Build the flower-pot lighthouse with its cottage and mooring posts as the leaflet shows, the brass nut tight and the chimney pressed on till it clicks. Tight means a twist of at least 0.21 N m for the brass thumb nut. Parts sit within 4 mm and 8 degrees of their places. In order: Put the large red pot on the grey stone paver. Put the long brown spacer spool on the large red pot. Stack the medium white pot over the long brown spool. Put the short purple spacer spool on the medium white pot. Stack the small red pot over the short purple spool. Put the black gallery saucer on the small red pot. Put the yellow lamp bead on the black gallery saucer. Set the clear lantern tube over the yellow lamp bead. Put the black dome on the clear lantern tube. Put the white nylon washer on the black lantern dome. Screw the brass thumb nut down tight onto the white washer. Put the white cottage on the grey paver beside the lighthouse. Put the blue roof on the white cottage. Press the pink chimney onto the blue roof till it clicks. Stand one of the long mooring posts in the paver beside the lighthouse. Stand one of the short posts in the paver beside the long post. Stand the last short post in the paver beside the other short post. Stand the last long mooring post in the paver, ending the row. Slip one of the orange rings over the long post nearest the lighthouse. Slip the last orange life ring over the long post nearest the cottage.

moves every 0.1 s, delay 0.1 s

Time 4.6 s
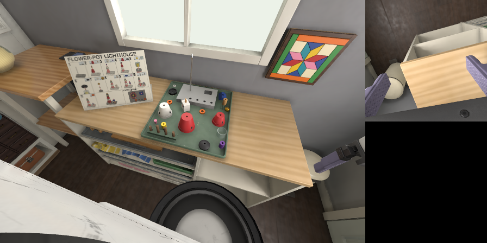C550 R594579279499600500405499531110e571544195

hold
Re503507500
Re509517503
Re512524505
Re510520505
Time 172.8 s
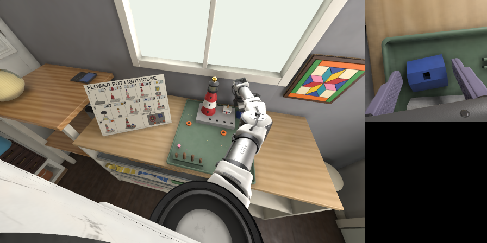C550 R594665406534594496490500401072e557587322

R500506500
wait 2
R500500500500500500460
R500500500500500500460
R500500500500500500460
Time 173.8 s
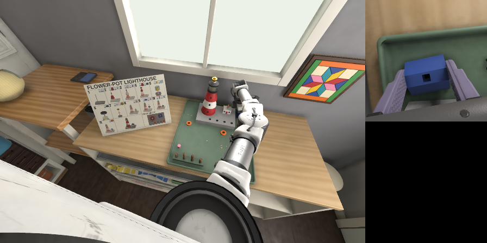C550 R594667406534594496490500401055e556589322

R501490500500499500490
R502480500500498500490
R504475499500492500500
R506475498500486500500
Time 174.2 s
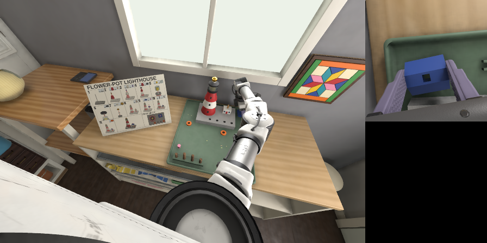C550 R594662406534594497493500400055e558586321

R508474498500483500500
R507473498500482500500
R506474498500481500500
R504475498500481501500
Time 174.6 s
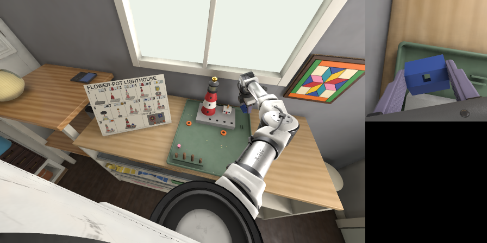C550 R598650405534594506518500402055e568579314

R498479498500481501500
R491482498500482500500
R485487497499482500500
R481491497499481500500
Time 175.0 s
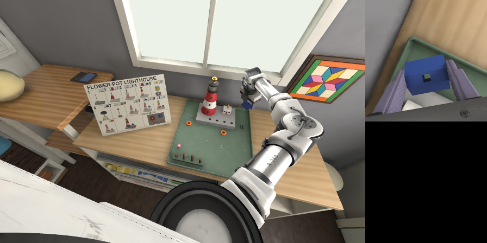C550 R596642404531594516545500411055e575573306

R481495498500481500500
R484497499500482500500
R484499499500482501500
R482500499500481501500
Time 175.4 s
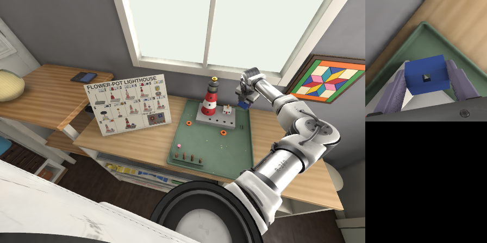C550 R588639403525594523568500426055e579571301

R480501499500481500500
R479501499500481500500
R477502499499482500500
R476502498499482500500
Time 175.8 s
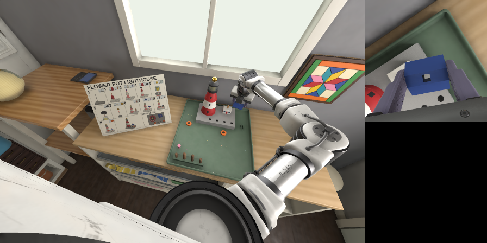C550 R579640402518594529586500449055e582571297

R476503498500482500500
R477503498500483501500
R481503499500487501500
R487502499500492500500
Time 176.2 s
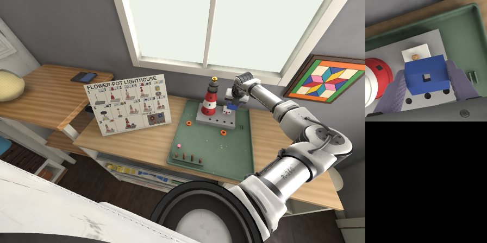C550 R569641402509594533596500472055e583572295

R493501499500496500500
hold
hold
hold
R502502508
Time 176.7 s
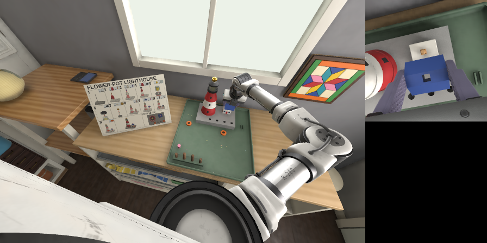C550 R566641401508594533597500477055e583573295

R504503517
R504503520
R503503518
R502504511
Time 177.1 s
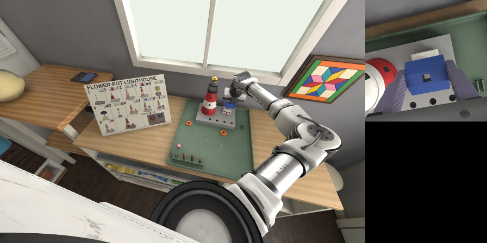C550 R568642407508594533597500477055e580574299

R501506505
R501507501
R500507500
R500507499
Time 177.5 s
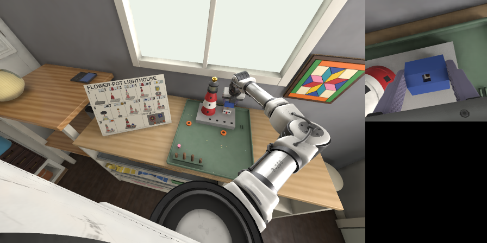C550 R568644410508594533597500477055e578575302

R500508500
R500510500
R500511500
R500511500
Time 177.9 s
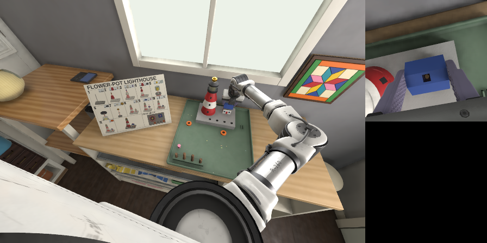C550 R568648410508594533597500477055e578577302

R500509500
R500506500
hold
hold
